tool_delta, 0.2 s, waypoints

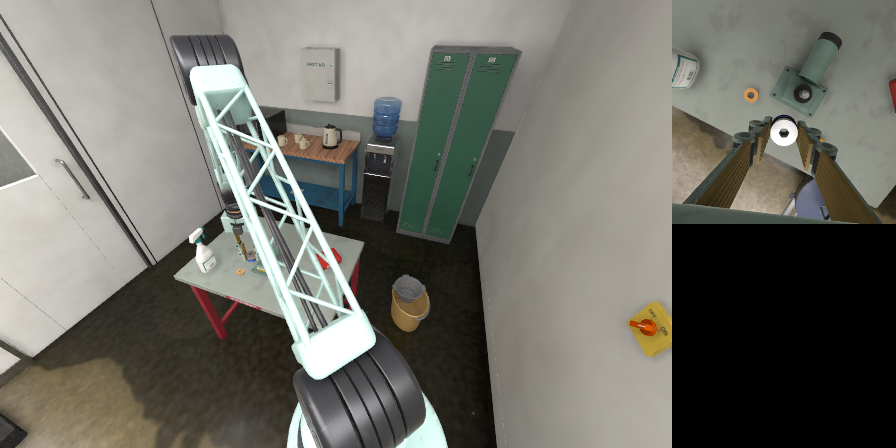R -385 819 814, 0 100 1, 100 0 1, 43. Camera 981, 0 62 79, 100 0 0

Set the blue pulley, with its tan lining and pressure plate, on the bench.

R481489515500499500491
